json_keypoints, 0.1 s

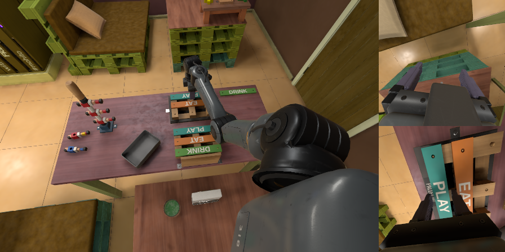R 382 -677 69, 0 -1 -100, -44 90 -1, 47. L 608 251 111, 0 0 -100, 0 -100 0, 94. Base. Head -71 60. Camera 182 -62 829, 16 -47 -87, -94 -33 0
{"right": {"points": [382.0, -676.0, 188.8, 396.9, -706.6, 69.0, 367.4, -646.7, 68.7]}, "left": {"points": [608.4, 250.7, 231.0, 608.5, 193.7, 111.0, 608.5, 307.7, 111.0]}, "base": [0.0, 0.0, 0.000], "head": [-1.235, 1.054]}

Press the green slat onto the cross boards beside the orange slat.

{"right": {"points": [374.5, -681.9, 205.8, 391.4, -716.4, 86.0, 357.9, -648.4, 85.7]}, "left": {"points": [608.6, 250.4, 230.7, 608.6, 193.4, 110.7, 608.6, 307.4, 110.7]}, "base": [0.1, 0.0, 0.000]}
